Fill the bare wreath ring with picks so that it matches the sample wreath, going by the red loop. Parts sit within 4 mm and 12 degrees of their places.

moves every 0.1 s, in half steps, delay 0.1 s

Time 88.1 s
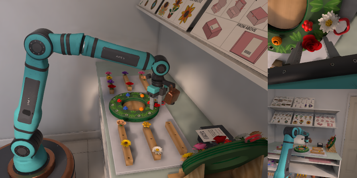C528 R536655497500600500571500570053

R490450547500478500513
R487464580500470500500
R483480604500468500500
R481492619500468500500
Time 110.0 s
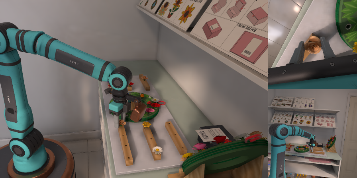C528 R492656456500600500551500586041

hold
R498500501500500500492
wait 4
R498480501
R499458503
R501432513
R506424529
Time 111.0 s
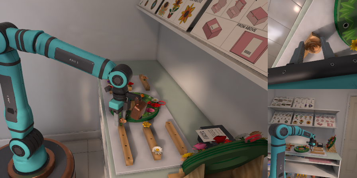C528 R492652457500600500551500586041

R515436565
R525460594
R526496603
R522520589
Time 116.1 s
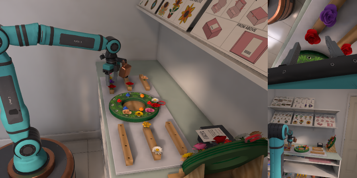C528 R474647547500600500551500586066

hold
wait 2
R497514499500500500490
R497528499
R498538501
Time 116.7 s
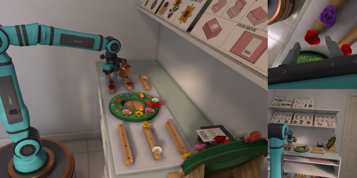C528 R474648547500600500551500586061

R500536500
R497528499
R499518498
hold
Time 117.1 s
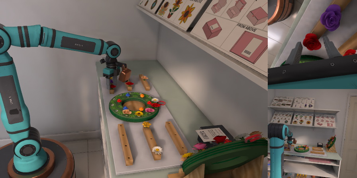C528 R474655547500600500551500586056

R497502499500500500480
R497500499
hold
hold
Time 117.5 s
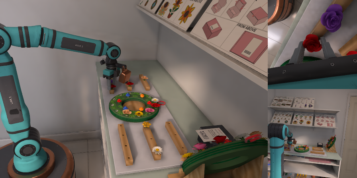C528 R474656547500600500551500586042

R496482498500500500493
R498462497500500500504
R499438491
R501426478
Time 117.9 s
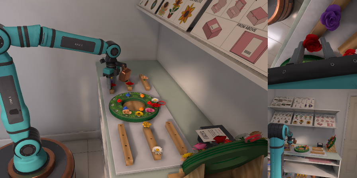C528 R474652547500600500551500586042

R508432447
R516450416
R522472395
R523486385
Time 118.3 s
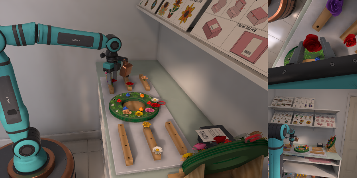C528 R476642537500600501551500586042

R524494382
R523498380
R523498380
R523500380
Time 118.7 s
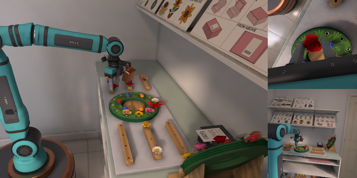C528 R480641516500600501551499586042

R522502380
R523508385
R520518400
R515530419
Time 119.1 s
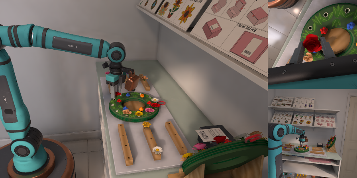C528 R485642495500600501551499586042

R509538448
R504538472
R501526490
hold
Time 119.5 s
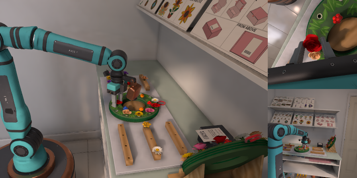C528 R487648487500600500551500586042

hold
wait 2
R497500499
R497504502
R497508502
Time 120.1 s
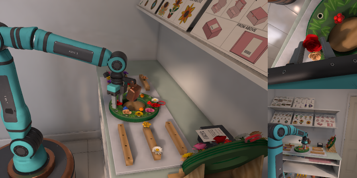C528 R486649486500600500551500586042

R497510502
R497512499
R497512499
R497512499
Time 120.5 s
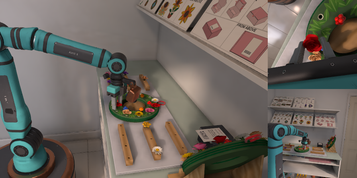C528 R486651487500600500551500586042

R498510501
R498510501
R498512501
R497512499
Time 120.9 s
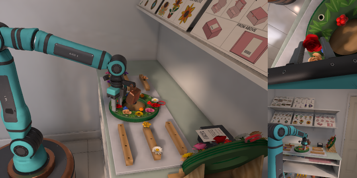C528 R486654487500600500551500586042

R497512499
hold
hold
hold
